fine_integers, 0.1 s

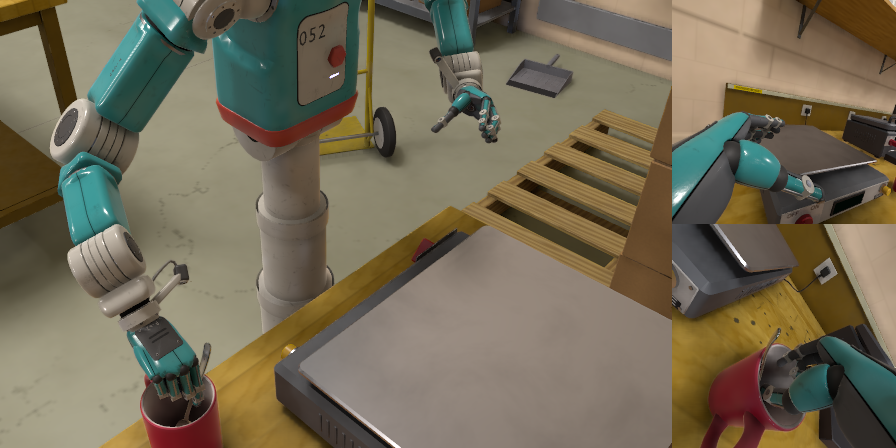R 248 -379 92, 12 1 -99, 99 -3 12, 14, tips 10 14 82, 10 47 83, 4 29 49, -6 26 43, -14 26 39. L 232 107 208, 18 -94 -28, -94 -8 -34, 63, tips 10 8 81, 14 -69 82, 3 -70 83, -8 -70 80, -19 -69 68. Camera 712 -627 708, -55 57 -61, 71 70 0
24788,-37853,9238,21949,21372,1476,1371,967,1441,8211,985,4714,8268,404,2891,4923,-610,2631,4306,-1432,2598,3881,23181,10698,20815,13697,-16285,13921,6340,993,757,8135,1393,-6941,8211,261,-6972,8270,-830,-7024,8021,-1857,-6864,6761

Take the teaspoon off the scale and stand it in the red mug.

24648,-37852,10076,21951,21372,1480,1405,966,1424,8212,964,4677,8238,400,2891,4931,-609,2632,4314,-1413,2596,3850,23178,10681,20816,13691,-16290,13934,6340,993,756,8135,1393,-6941,8211,261,-6972,8271,-830,-7024,8021,-1857,-6864,6761
